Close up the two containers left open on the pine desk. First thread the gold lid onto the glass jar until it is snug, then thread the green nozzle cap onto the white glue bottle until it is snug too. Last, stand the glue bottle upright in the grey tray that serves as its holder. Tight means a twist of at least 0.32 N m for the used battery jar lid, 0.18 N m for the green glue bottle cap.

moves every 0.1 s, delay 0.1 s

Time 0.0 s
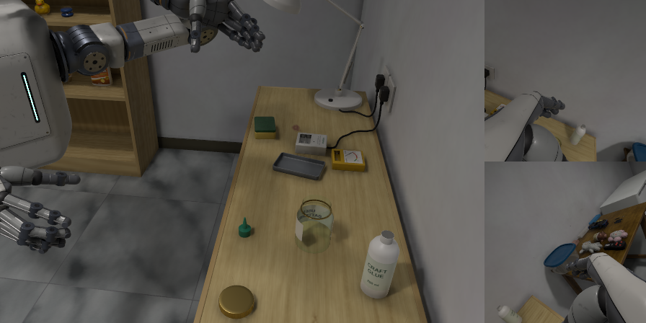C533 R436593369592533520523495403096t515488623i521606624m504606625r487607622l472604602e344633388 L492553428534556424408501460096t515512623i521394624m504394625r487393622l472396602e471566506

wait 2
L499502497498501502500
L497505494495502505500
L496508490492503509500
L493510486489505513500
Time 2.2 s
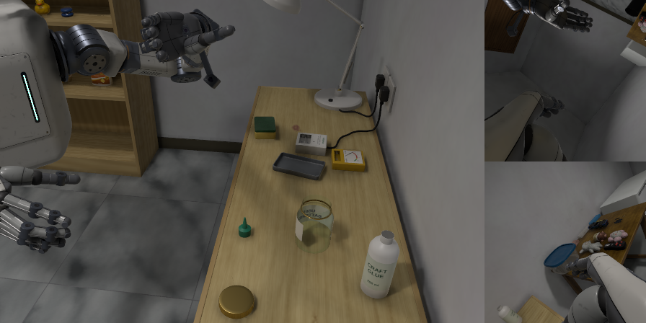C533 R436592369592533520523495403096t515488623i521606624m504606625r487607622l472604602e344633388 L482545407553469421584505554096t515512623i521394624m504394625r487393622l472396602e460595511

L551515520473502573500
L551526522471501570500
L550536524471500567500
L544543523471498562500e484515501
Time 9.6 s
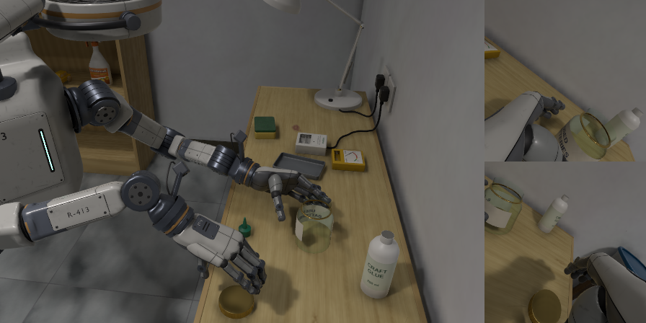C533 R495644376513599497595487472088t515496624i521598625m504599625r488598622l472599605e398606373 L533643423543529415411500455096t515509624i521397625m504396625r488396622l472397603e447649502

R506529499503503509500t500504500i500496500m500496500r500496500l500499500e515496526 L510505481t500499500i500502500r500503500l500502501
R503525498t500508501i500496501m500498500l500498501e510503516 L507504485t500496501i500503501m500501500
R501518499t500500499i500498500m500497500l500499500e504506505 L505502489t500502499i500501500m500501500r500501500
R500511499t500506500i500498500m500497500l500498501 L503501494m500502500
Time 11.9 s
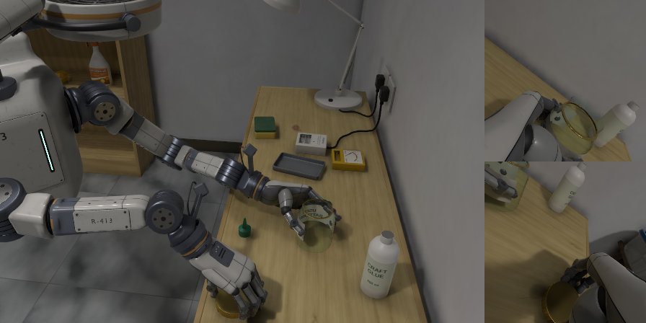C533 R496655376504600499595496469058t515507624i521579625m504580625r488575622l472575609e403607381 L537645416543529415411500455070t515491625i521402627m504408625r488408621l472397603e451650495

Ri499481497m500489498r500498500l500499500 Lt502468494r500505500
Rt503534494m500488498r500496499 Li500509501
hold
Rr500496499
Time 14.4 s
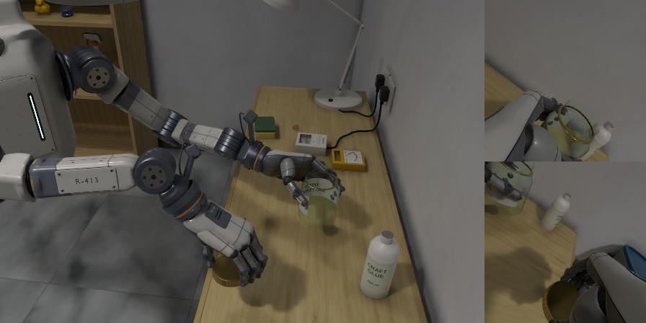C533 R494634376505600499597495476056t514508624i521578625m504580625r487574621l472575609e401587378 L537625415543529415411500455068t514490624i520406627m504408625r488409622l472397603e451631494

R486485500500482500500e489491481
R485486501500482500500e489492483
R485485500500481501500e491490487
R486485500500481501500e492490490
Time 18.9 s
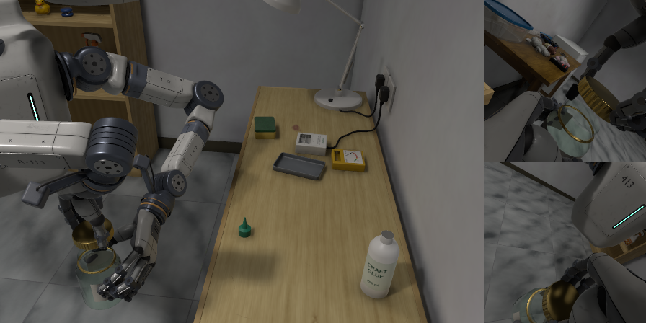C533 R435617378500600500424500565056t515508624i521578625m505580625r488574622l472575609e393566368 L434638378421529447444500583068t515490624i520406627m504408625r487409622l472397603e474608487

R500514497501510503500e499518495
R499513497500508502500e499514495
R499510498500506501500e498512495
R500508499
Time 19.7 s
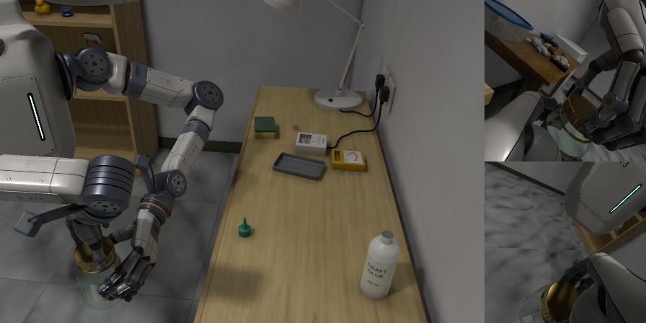C533 R435625376495600502435496576056t515508624i521578625m505580625r488574622l472575609e392575365 L434638378421529447444500583068t515490624i520406627m504408625r487409622l472397603e474608487

R500501500
hold
Lt504469494i499506501m501515499
hold
R500501500
R500501500499502500500
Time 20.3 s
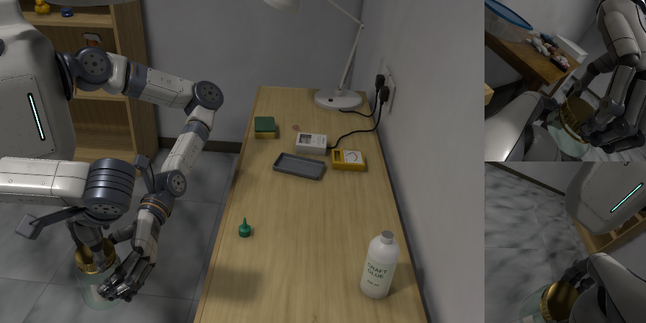C533 R435626376495600502435495576056t515508624i521578625m505580625r488574622l472575609e392576365 L434638378421530447444500583068t515490624i520405627m504408625r487408622l472397603e474608487

R500501500499511500500 L500499500500498500500
R500501501500520499500 L499499500500497500500
R499501501500527499500e478500479 L499499500500496501500
R500501501500531500500 L499499500500496501500
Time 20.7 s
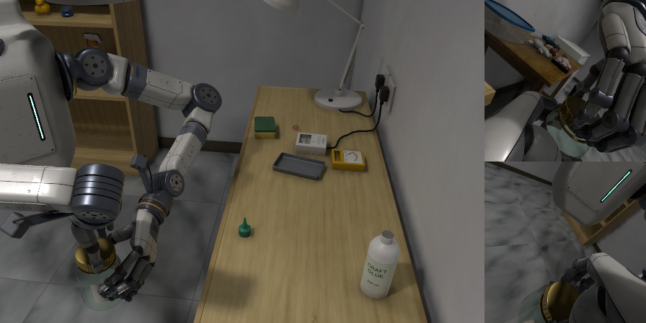C533 R435626377496600502453496588056t515508624i521578625m505580625r488574622l472575609e389576362 L434638378422530444442501581068t514490624i520405627m504408625r487408622l472397603e473610488

R500500501500532500500e473496480 L499499501500496500500
R500501501500532500500 L500499501501496500500
R500500501500532500500 L500499500501496500500
R500500501500532499500 L500499500500495500500e490508505
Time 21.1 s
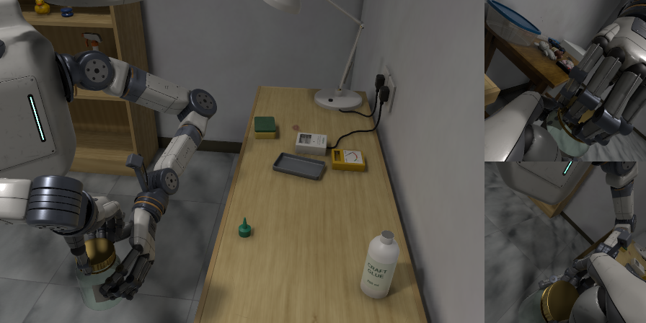C533 R435626377497600504505496600056t514508624i521578625m505580625r488574622l472575609e374575351 L434638378426530440437500577068t515490624i520405627m504408625r487408622l472397603e469616491

R500501501500532499500 L499500500500495500500
R501501501501532500500 L499499500500496500500
R501501501501532500500e471491492 L499500500500496500500
R501500501500532499500t504535494m500489498r500496499 L499499501500496500500
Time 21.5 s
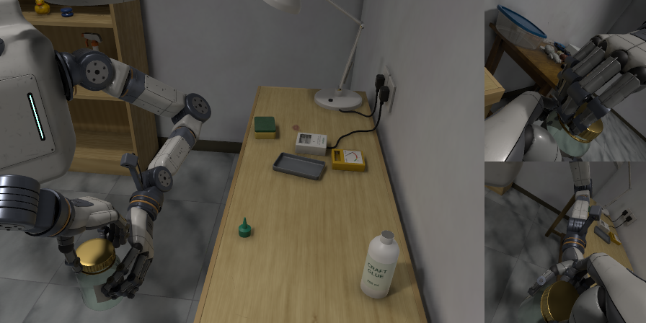C533 R435627378499600505546496589056t514508624i521578625m505580625r488574622l472575609e364573347 L434638377430530435432500573068t515490624i520405627m504408625r487408622l472397603e465619492

R501500502500532499500 L499499500500496500500
R502500501501532500500e484475502 L499499500500496500500
R502500501501532500500 L499499500499495501500
R502500501501532500500 L499499500499495501500
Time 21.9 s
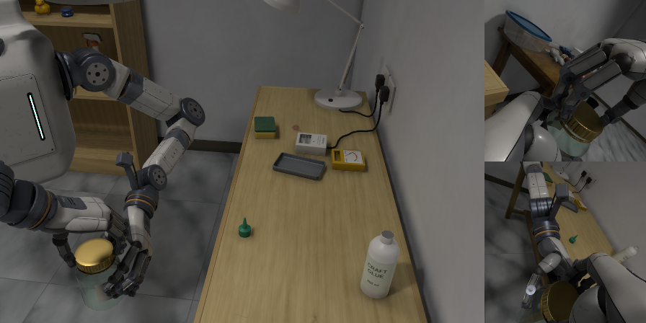C533 R436627378502600504585496552056t515508624i521578625m505580626r487574622l472575609e353561347 L434638377435530430427500568068t515490624i520405627m504408625r487408622l472397603e460624494

R502501502501529499500 L499499500500496500500
R502501502500525499500e516449529 L499500500500497500500
R502501501500521500500 L499499500500497500500
R501500500501516500500e521462535
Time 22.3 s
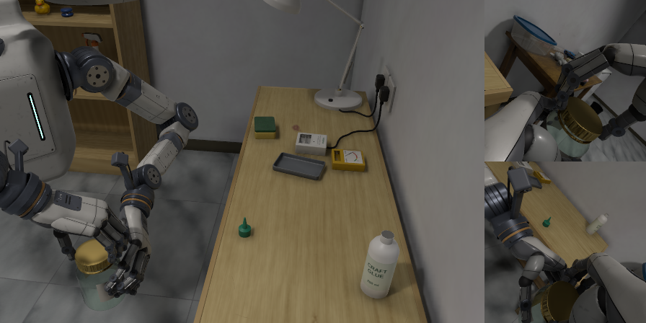C533 R436627378504600502599496516056t515508624i521578625m504580626r487574622l472575609e359540359 L434638377439530427423501564068t513490624i520405627m504407625r487408622l472397603e455627495

R500500500501511500500e508486515 L499499500500499501500
R501501500501510500500 L499499499500499501500
R502500500500510499500 L500499499
R502499499500510499500 L501499500500498500500
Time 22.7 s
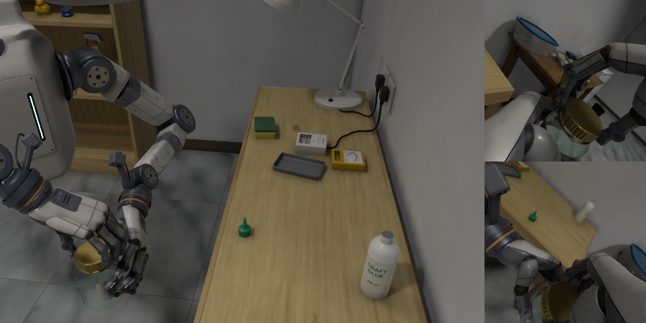C533 R436627378504600502600496501056t514508624i521578625m504580626r487574622l472575609e360538361 L434638377440530426423501563068t513490624i520405627m504408625r487408622l472397603e454628495

R502500499500510499500
R502501500500512499500 L500500500500498501500
R502500499500521499500 L499500499500497501500t506469494i500506501r499505500
R502500499500529500500e511507498 L499499500501496500500
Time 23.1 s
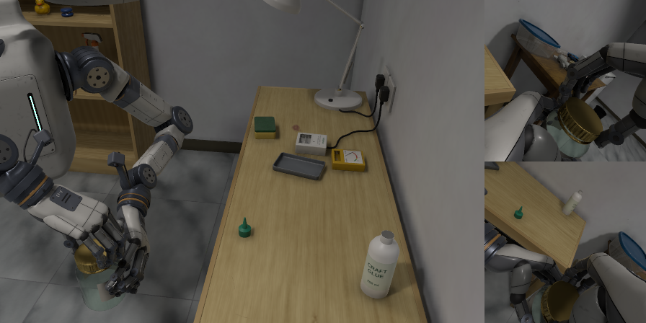C533 R437627378504600502599496485056t514508624i521578625m504580626r487574622l472575609e359541358 L434638377442529424421501561068t513490624i520405627m504408625r487408622l472397603e453629496

R502500499500532499500 L499499500501496500500
R502501499500532499500e523500509 L499499500500496501500
R502501499500533499500e525506507 L499499500500496501500
R502500499500533499500e525517501 L499499500500496501500
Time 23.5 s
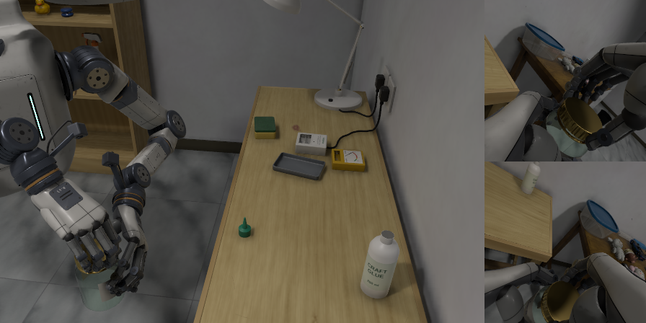C533 R437627378505600499577496437056t515508624i521578625m504580626r487574622l472575609e368544360 L434638377447529421417501556068t514490624i520405627m504407625r487408622l472397603e447633496

R502501498500533500500e525523499 L499500500500496500500
R501501498500533500500 L499500500500495500500
R501501499500533500500 L499500500501495500500
R500501499500533500500 L499499500501496500500
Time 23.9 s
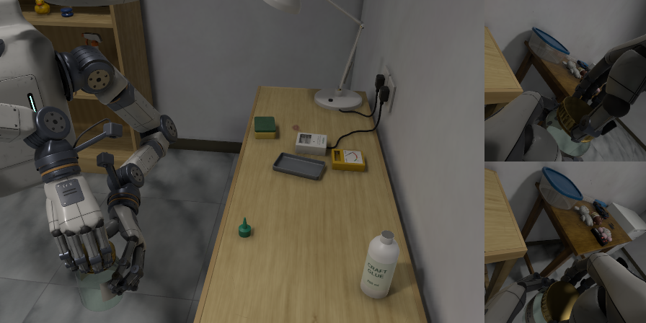C533 R438627377505600497544495410056t515508624i521578625m504580626r487574622l472575609e376549361 L434638377452529417414501550068t516489624i520404627m504407626r487408622l472397603e442635496

R500501499500533500500 L500499500500496500500
R500501499500533500500e521521506 L500499500500496500500
R500501500501531500500e518532500 L499499500500496500500
R500502499501530500500e516536499 L499500500500496501500t502470495r501505500
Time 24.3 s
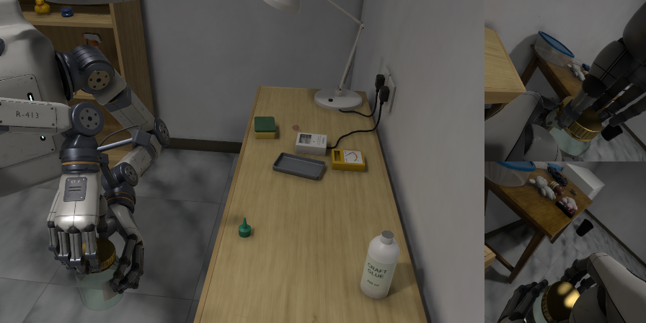C533 R438627376503600495497495400056t513508624i521578625m505580626r487574622l472575609e386554366 L434638377457530415411501545068t516489624i520404627m504408626r486409622l472397603e437638496

R499501500501528500500t507535493i498481496r501496500e514533501 L499500500500496500500
R499501500501524501500t510535494 L499499500500496500500
R499501500501521501500 L499500500500496500500
R499501500500517500500t514534494
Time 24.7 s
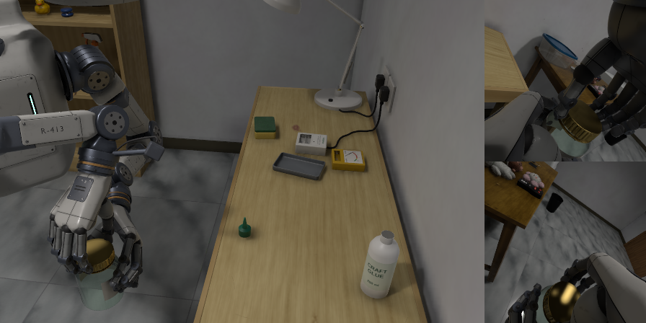C533 R437627376500600495458495409055t508509624i521577625m505581626r488576622l472575609e392567367 L434638377461530413409500541068t514490624i521404627m504408626r487408622l472397603e431639495

R500501500500510499500
Rt516535494i498482497 L500499499500498500500
R500500501501502500500
hold
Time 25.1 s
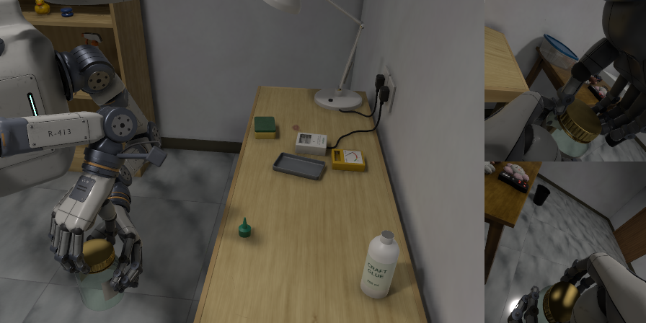C533 R437627375501600494452495412055t511509624i521577625m505581626r488576622l472575609e393568368 L434638377461530413409500541068t513490624i521404627m504407626r487408622l472397603e431639495

Rt510523497i499488498m499492498r500496499
Rt502505500i500497500m500498500r500499500
Rt499498500i500501500m500501500r500502500l500502500 Lt506469495
Rt499496500i499504500m500503500r500504500l500504500
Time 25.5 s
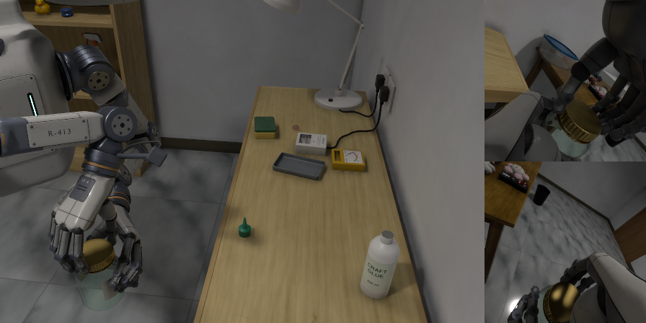C533 R437627375501600494452495413057t511508624i522578626m505582626r488577622l472575609e393568368 L434638377461530413409500541068t514490624i521405627m504407626r487408622l472397603e431639495

Rt500495500i499508500m500506500r500507500l500509500
Rt503489499i499517499m499515499r500515500l500519498 L500500500
Rt504493500i500517499m499511500r500514499l500515498
Rt503497501i500508500m499505500 Lt499470495
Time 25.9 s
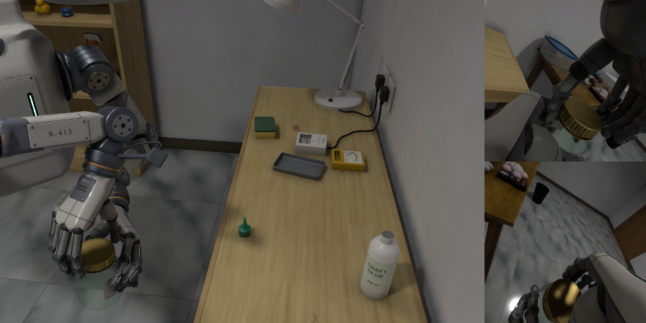C533 R437627376501600495451496413082t513498624i521595625m505595625r488591622l472594607e393568368 L434638377463529412408500539068t518489625i520404627m504408626r487409622l472397603e429640495

R500497499t502501501i500499500l501502499
R500488499t501502500
R500477500500499499500l500501500e496483501
R502470500500497495500e491478498
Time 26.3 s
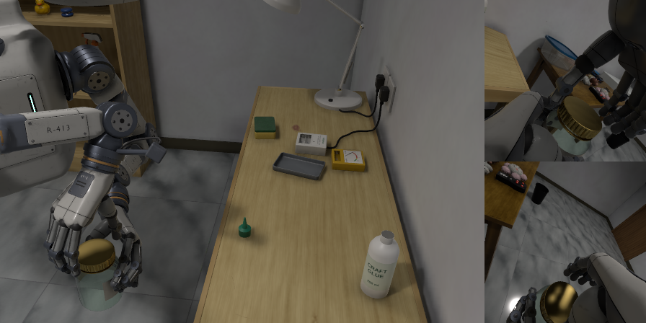C533 R437624376501600495451496413080t515499624i521594625m504594626r488595621l473596607e393567368 L434638377463530412408500539068t517489625i520404627m504407626r487409622l472397603e429640495

R503468499501494491500e487479494 Lt498470494m501516499
R505473498501491488500e482482490
R506479498500490487500e480481490 L503498501500499500500
R506484498500489486500e479481491 L511494505500497500500
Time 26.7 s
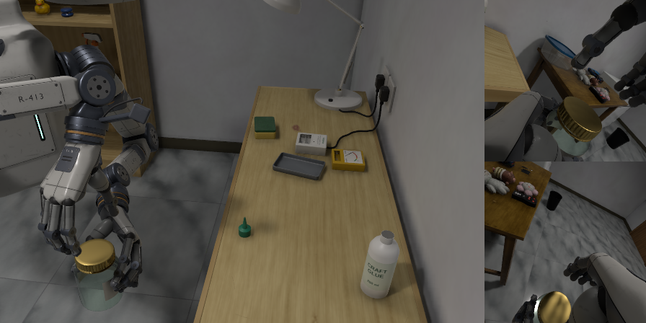C533 R439611375516599497460503408080t515499624i521594625m504594626r488595621l472596607e387558365 L434638377463530412408500539068t516489625i520404627m504407626r487409622l472397603e429640495

R506487498501489485500i500501500e476482490 L521489510500495500500
R505489498501489485500 L531485514500493500500
R506491498501490486500 L538481517500491499500
R506494498501490486500 L542480520500489499500e514489513
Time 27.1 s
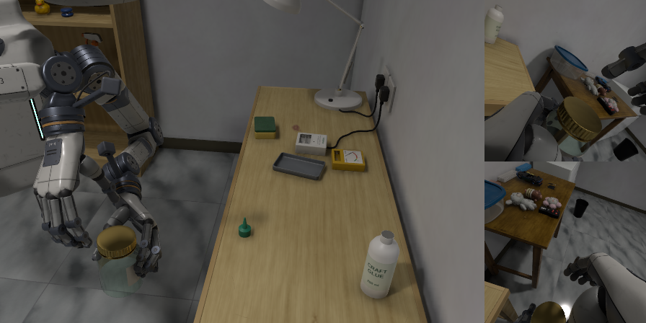C533 R443605375537593502477511403080t515499624i521595625m504594626r488595621l472596607e378551361 L445633382470530409405500531068t515489625i520404627m504407626r487409622l472397603e432638498

R506497498501489485500t500499500m500501499r500501500 L546481521500488500500e514487513
R506498498500489485500 L547483521500488500500e513487512
R506500497500490486500m500501500 L547486521500488499500e511487511
R506502497501490486500 L548489522500487499500e509489510
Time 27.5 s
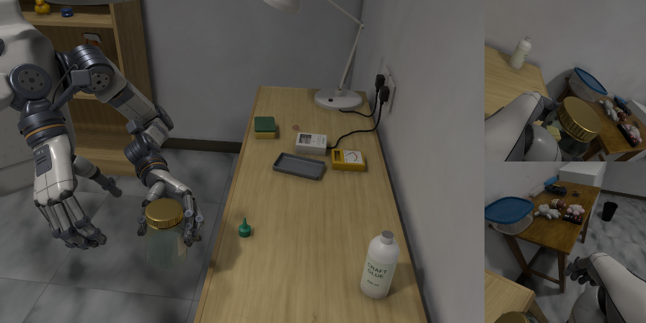C533 R446604374556583510496515401081t515498624i521595625m504595625r488595621l472596607e369554354 L466625391487530406401501514068t515489625i520404627m504407626r487409622l472397603e438632504

R507504497501490485500 L548492522500487500500
R507506497501489485500 L548495522500488500500
R507507497501489485500l500501500 L549498522500488499500t498470494r501505501
R506509498501490486500 L548501521500488499500e503496502
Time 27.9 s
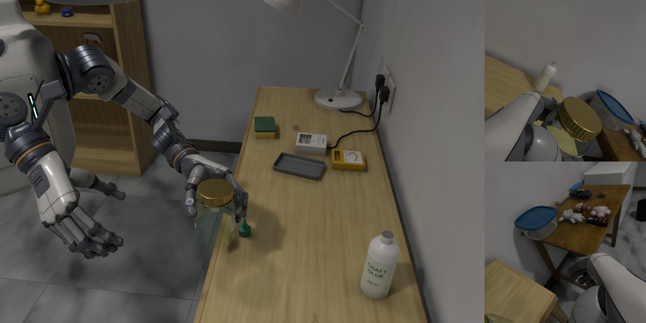C533 R450605373570568522516515402082t515498624i521595625m504596625r488596621l472596607e360561348 L487622401504530405400501496068t515489625i520404627m504407626r487408622l472397603e442627508

R507512498501490486500e482533490 L549504522500487499500e504498500
R507514497501490485500e481542492 L548507522500487499500t500470494r501505500e503501497
R507516496500490485500e480546495 L547509521500487499500e501503497
R508517496500490485500e481547499 L546513521501488500500e502506491
